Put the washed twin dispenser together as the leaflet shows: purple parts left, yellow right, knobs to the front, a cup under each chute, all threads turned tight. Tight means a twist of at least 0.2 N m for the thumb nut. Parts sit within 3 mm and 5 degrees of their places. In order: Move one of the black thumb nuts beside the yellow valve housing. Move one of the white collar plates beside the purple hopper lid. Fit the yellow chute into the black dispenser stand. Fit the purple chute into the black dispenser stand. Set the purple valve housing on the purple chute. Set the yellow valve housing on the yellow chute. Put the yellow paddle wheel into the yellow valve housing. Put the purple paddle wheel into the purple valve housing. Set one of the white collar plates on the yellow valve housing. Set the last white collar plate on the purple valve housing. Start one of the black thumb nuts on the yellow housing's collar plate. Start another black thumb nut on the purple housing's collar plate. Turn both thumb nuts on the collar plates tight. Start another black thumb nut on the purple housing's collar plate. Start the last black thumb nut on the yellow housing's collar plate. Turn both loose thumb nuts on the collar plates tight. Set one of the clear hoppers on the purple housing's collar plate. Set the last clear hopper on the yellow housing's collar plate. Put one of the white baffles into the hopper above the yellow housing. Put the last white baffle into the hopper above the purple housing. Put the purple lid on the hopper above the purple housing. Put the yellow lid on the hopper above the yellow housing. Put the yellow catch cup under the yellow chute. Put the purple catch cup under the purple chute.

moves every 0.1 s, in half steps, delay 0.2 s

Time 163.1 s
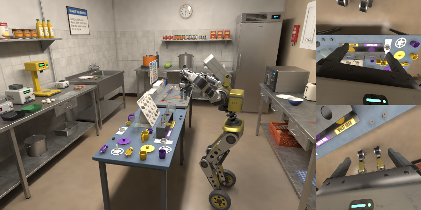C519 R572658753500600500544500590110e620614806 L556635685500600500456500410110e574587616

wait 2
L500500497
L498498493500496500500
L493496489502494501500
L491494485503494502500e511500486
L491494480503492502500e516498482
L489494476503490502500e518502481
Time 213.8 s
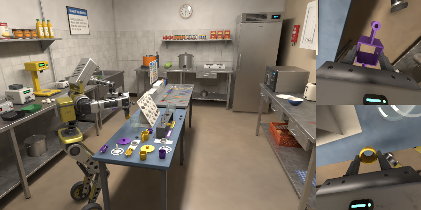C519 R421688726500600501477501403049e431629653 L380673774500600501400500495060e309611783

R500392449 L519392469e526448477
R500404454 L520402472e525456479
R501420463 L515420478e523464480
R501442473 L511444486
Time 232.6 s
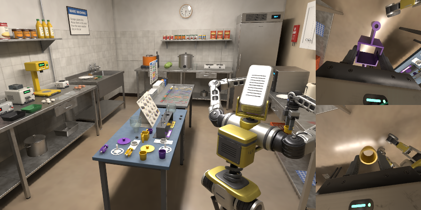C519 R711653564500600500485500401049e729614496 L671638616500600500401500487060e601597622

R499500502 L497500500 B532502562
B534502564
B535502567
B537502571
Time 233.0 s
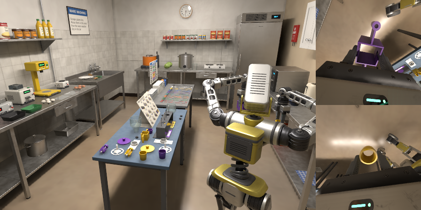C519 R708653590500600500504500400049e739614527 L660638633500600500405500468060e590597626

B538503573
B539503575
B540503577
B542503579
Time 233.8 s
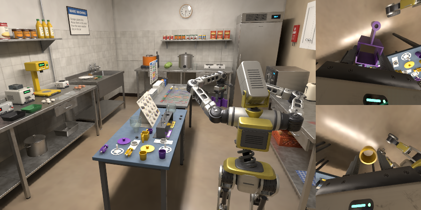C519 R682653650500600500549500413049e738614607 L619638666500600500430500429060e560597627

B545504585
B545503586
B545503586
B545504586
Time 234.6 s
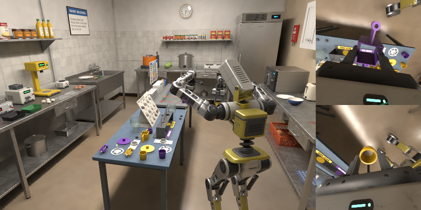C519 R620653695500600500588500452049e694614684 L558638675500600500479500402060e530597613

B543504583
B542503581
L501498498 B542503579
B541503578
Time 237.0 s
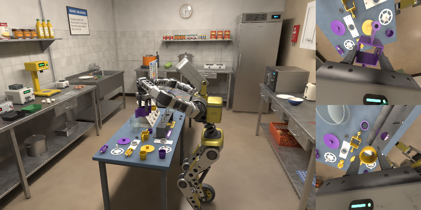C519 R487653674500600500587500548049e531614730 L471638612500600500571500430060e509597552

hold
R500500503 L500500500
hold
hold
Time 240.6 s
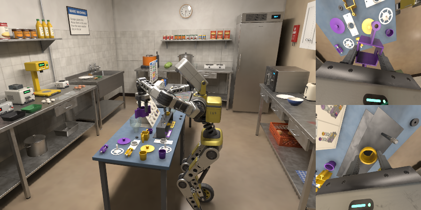C519 R521694739500600500585500552049e586634769 L471638611500600499572500431060e509597552

R500502500
hold
R500502500500500500515
hold
R500502500
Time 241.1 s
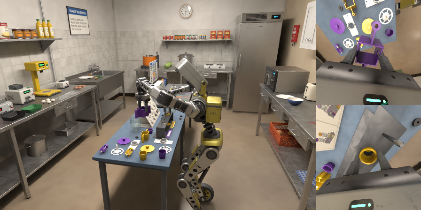C519 R521696739500600500585500552057e586634769 L471638611500600499572500431060e509597552

hold
R500496500
R500482500
R497466498
R482460488500502500500
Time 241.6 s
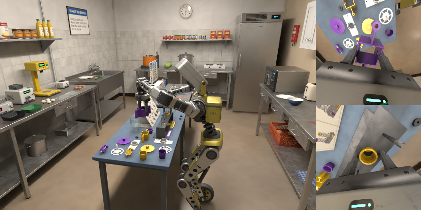C519 R521694739500600500585500552064e586634769 L470638611500600499572500431060e509597552

R460464476500504500500
R435480459500508500500
R418496443502510501512e398494478
R411510429502512501500
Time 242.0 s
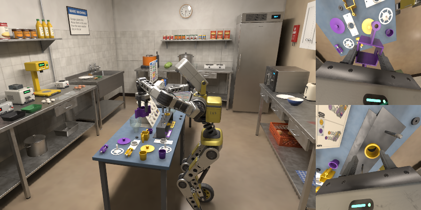C519 R515688735500600500587500550064e576633767 L471638611500600499572500431060e509597552

R411518422500514500500
R418526417500514500500
R426532413500514503500
R434540409499512502500
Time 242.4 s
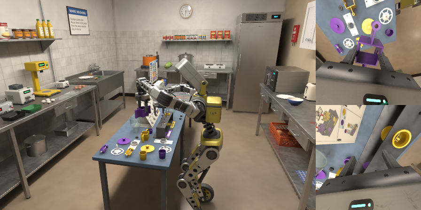C519 R495690719500600500591500541076e552634757 L471638611500600499572500431060e509597552

R441544410499512502500
R454550423502512501500
R469552440502508501500
R486548463499504502500
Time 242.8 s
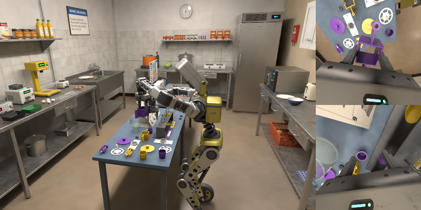C519 R482699699500600500595500532076e536639743 L470638611500600499572500431060e509597552

R494536482499504502500
R498520496
hold
hold
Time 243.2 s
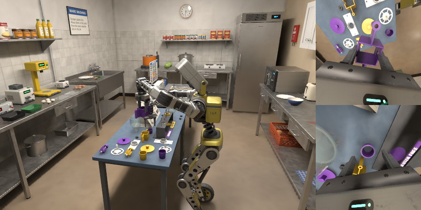C519 R478708692500600501596500529076e533643738 L471638611500600499572500431060e509597552

R500500500
hold
hold
hold
R501518498
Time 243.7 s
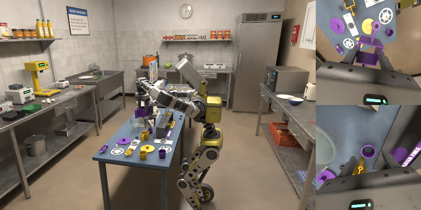C519 R478708692500600500596500529076e533643738 L471638611500600499572500431060e509597552

R500534497498500499500
R498540499
R500536500
R503522500
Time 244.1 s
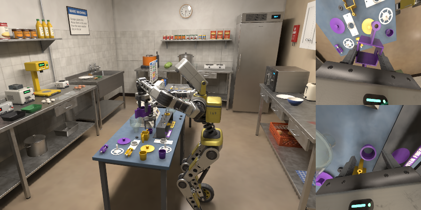C519 R478714692500600500596500529076e533646737 L470638611500600499572500431060e509597552

R500506500
hold
R500500500500500500460
R500500500500500500460
R500500500500500500460
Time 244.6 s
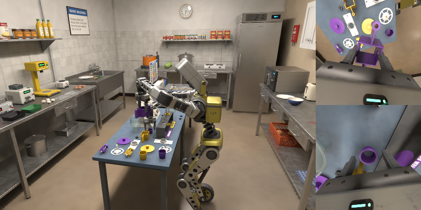C519 R478717692500600500596500529076e533647737 L471638611500600499572500431060e509597552

R500500500500500500490
R500500500500500500490
R501500498500500500490
hold
R500500500
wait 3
R500480500
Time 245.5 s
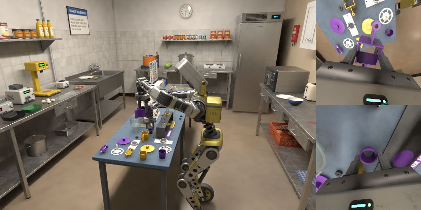C519 R478717692500600500596500529050e533647737 L471638611500600499572500431060e509597552

R499456502500498500500
R501426508500494500500
R508404512500492500500
R529394508500486500500e514444527
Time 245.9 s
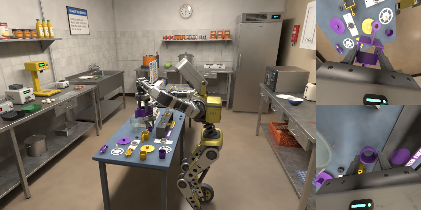C519 R479705693500600500595500531050e533643739 L470638611500600500572500431060e509597552

R554400499500482500500e524444534
R580418489500480500500
R597442480501480498500
R597470475501484498500
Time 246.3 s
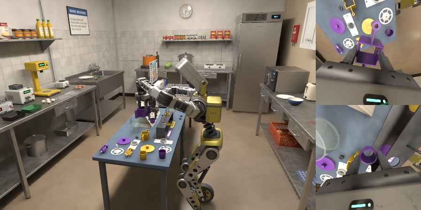C519 R489687693499600500591501542050e539632746 L471638611500600499572500431060e509597552

R585496476500486497500
R559516483500490497500
R531524489
R512518494
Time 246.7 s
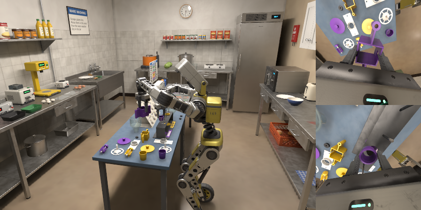C519 R507684688499600500586501552050e543631751 L471638611500600500572500431060e509597552

R504506498
R501500498500498500500
R500500500
hold
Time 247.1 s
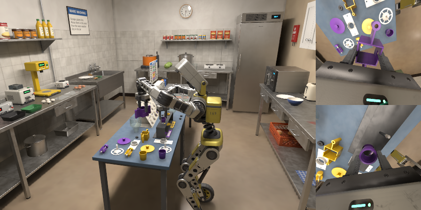C519 R509686687500600500585500552050e543632751 L471638611500600499572500431060e509597552

hold
hold
R500512500
R500522500
R500528500
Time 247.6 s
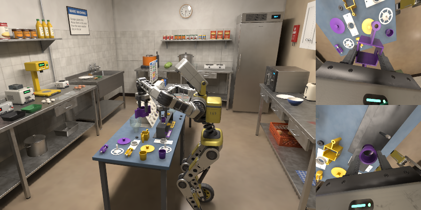C519 R509687687500600500585500553050e543633751 L471638611500600499572500431060e509597552

R499528502
R500532500
R500532500
R502522501
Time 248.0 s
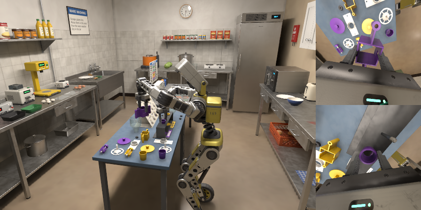C519 R509693687500600500585500553050e543636751 L471638611500600500572500431060e509597552

hold
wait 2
R500500500
hold
hold
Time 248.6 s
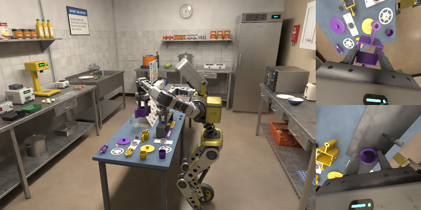C519 R509696687500600500585500553050e543637751 L471638611500600499572500431060e509597552

hold
R500500500500500500514
hold
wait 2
R500494500
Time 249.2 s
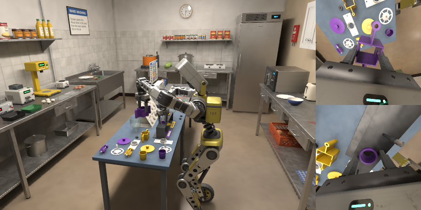C519 R509696687500600500585500553064e543637751 L471638611500600499572500431060e509597552

R500480500
R491466498500504500500
R472462493500512500500
R448468482500520500500
R425482469498530499500
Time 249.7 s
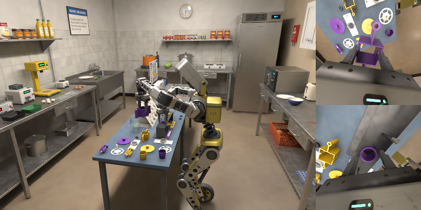C519 R506690687500600500587500549064e542634749 L471638611500600499572500431060e509597552

R410498459500540500522
R408514452500546500500
R413526449500548500500
R420536447499550502500
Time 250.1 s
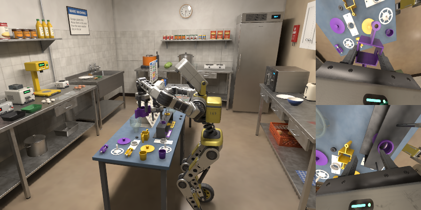C519 R488689678501600500597499523086e530634736 L471638611500600499572500431060e509597552

R428542446500548503500
R442546451500540503500
R457546461500530503500
R474540475499522502500
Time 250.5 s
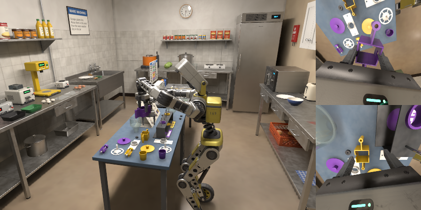C519 R474696668501600500600499491086e522638719 L471638611500600499572500431060e509597552

R487528484499512502500
R494514495502504501500
hold
hold
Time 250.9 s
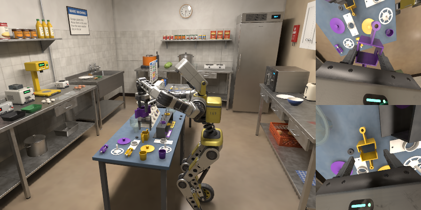C519 R469703663500600500598499478086e520642713 L471638611500600499572500431060e509597552

hold
hold
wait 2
R502514501500502500500
R502528501
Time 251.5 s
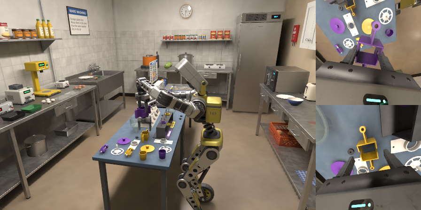C519 R469703663500600500597500478086e520642713 L471638611500600499572500431060e509597552

R500538500
R500540500
R501536498
R500528500
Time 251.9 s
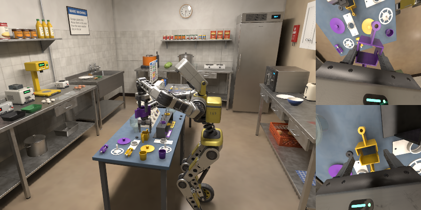C519 R469711663500600500597500477086e521645712 L471638611500600499572500431060e509597552

R500516500
hold
hold
R500500500499500502460
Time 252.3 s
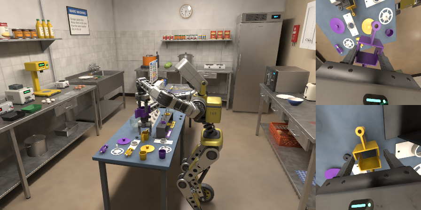C519 R469715663500600500597500477086e521647711 L471638611500600499572500431060e509597552

R500500500499500502460
R500500500500500500460
R500500500500500500490
R500500500500500500490
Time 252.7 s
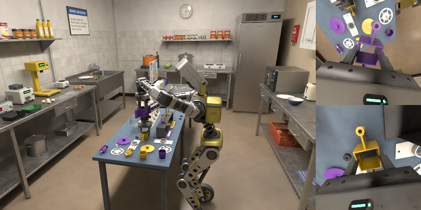C519 R469715663500600500597500477060e521647712 L471638611500600499572500431060e509597552

R500500500500500500490
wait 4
R500480500 L505504509500510500500
R502460507 L513508523500522500500
R509440527 L525516540500536500500
R517428552 L532522553500548500500
R527420572 L536526564500558500500
